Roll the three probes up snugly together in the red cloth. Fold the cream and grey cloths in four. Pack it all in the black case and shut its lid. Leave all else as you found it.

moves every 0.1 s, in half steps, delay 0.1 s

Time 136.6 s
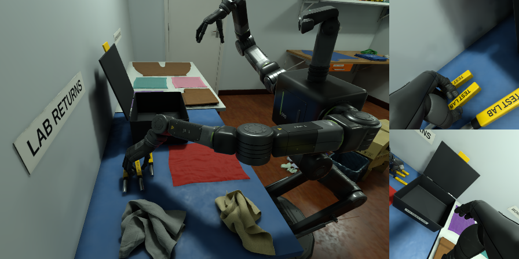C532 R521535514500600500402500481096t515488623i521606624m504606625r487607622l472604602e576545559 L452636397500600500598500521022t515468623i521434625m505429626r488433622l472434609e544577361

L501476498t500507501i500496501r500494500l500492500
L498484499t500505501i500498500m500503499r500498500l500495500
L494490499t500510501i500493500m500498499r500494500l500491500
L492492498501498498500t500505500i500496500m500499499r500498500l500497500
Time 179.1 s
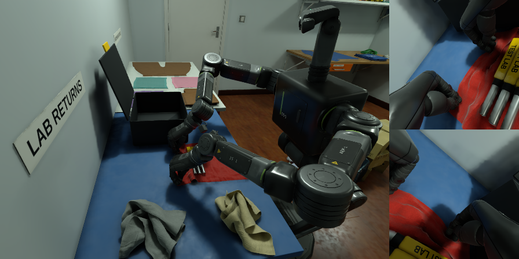C532 R487638426499600500402499481000t514560619i522547624m505541621r487547622l473549609e525562505 L494638387500600500595501468000t514450623i522448626m503454625r488453622l473451609e568576319

hold
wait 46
R497500501 L500500500
R491500499 L496500500
R488502497 L494500499
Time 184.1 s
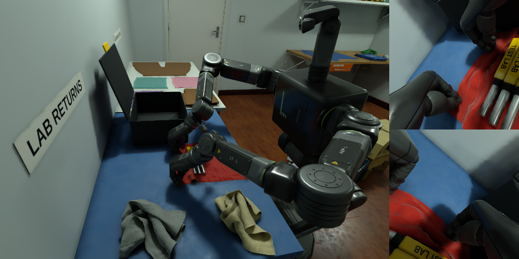C532 R487639426499600500402499481000t512561618i521546624m504541621r487547622l473549609e525562505 L494638387500600501595501468000t514450623i522448626m504453625r488453622l473451609e568576319

R485502498 L492502498
R485502498 L492502498
R485502498 L490502497
R485502498 L490502497
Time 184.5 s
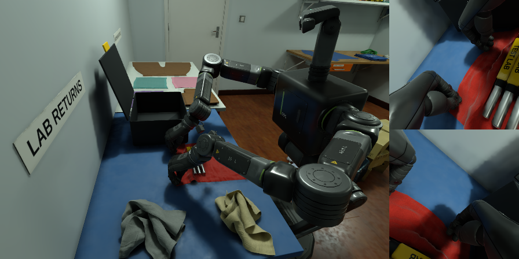C532 R484639426499600500402499481000t512561618i521545623m504541621r487547622l473549609e524563504 L493638387499600501595501468000t514450623i522448626m504454625r488453622l473451609e567576319

R485502498 L492502498
R487502499 L492500498
R487502499 L492502498
R485502498 L491502495
